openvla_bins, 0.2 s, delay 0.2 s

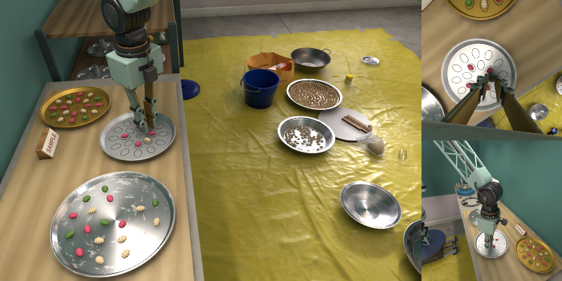R -194 -53 966, 1 74 68, 60 -54 58, 20. Camera 658, 0 -73 -68

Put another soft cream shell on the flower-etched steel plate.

128 128 128 128 128 128 43
